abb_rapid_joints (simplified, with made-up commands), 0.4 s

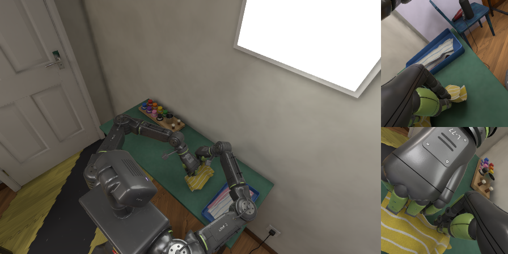R joints 80 17 -76 75 101 -70 -41, 502 35 97, 0 -3 -100, -9 100 -3, 0, tips 15 43 126, 27 48 125, 5 51 127, -13 47 122, -28 49 109. L joints 86 40 -88 110 101 -55 -24, 403 34 96, 0 -2 -100, -2 100 -2, 0, tips 12 -39 125, 17 -51 125, 5 -51 126, -12 -47 122, -28 -49 110. Torso joints 332. Base. Camera -64 -327 1076, 54 43 -72, 66 -75 5
T_ROB_R: MoveAbsJ [80.0,16.9,-76.1,74.8,100.7,-70.5,-41.3], v10, fine, tool0;
T_ROB_R: g_MoveTo 0.0;
T_ROB_R: Set_thumb [14.8,42.7,125.6];
T_ROB_R: Set_index [26.9,48.2,125.0];
T_ROB_R: Set_middle [4.7,51.5,126.6];
T_ROB_R: Set_ring [-12.7,46.8,121.7];
T_ROB_R: Set_little [-27.8,49.3,109.1];
T_ROB_L: MoveAbsJ [85.7,40.4,-88.2,110.3,100.7,-54.6,-23.9], v10, fine, tool0;
T_ROB_L: g_MoveTo 0.0;
T_ROB_L: Set_thumb [11.6,-39.2,125.2];
T_ROB_L: Set_index [17.2,-50.7,125.3];
T_ROB_L: Set_middle [4.6,-50.8,125.6];
T_ROB_L: Set_ring [-12.4,-47.3,122.1];
T_ROB_L: Set_little [-28.0,-49.0,109.5];
Set_torso [331.7];
Set_base [0.0,0.0,0.0];

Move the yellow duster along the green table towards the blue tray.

T_ROB_R: MoveAbsJ [79.9,13.6,-77.7,74.0,99.6,-68.2,-39.2], v80, fine, tool0;
T_ROB_R: g_MoveTo 0.4;
T_ROB_R: Set_thumb [17.5,69.5,113.9];
T_ROB_R: Set_index [20.0,36.1,119.9];
T_ROB_R: Set_middle [4.6,42.4,121.6];
T_ROB_R: Set_ring [-12.7,46.6,121.6];
T_ROB_R: Set_little [-27.7,49.2,109.1];
T_ROB_L: MoveAbsJ [84.2,45.4,-88.0,112.8,101.5,-54.7,-27.0], v80, fine, tool0;
T_ROB_L: g_MoveTo 0.5;
T_ROB_L: Set_thumb [17.6,-65.3,115.1];
T_ROB_L: Set_index [19.7,-35.2,119.0];
T_ROB_L: Set_middle [4.2,-43.3,121.3];
T_ROB_L: Set_ring [-12.4,-47.1,122.0];
T_ROB_L: Set_little [-27.9,-49.4,109.5];
Set_base [0.0,0.2,0.0];
